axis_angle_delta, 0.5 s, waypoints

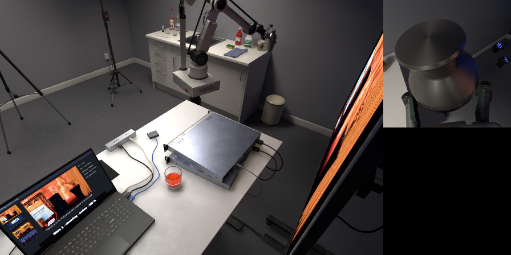R 834 -114 248, 81 -12 -57, -14 -99 1, 87. Base. Camera -1059 -1629 927, 42 67 -62, 85 -52 1

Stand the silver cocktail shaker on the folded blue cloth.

position: 0.0 0.0 0.1; rotation: 0.53 -0.28 0.80 0.3; gripper: 7.7
base: 3.3 1.2 16.0
